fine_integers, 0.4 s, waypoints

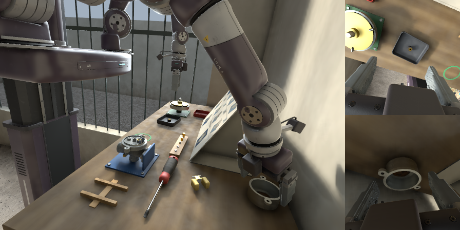R 642 -108 52, 29 30 -91, -73 69 0, 94. L 293 330 181, 0 0 -100, 15 -99 0, 94. Base. Camera 504 -515 325, -23 92 -32, 96 27 9
64213,-10847,5158,-10793,25138,2377,9400,29267,33041,18118,-31325,-2337,-76,9400,0,0,0

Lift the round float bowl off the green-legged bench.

65035,-10052,2892,-10779,25104,2350,9400,29238,33043,18093,-31332,-2339,-84,9400,-9,1,0
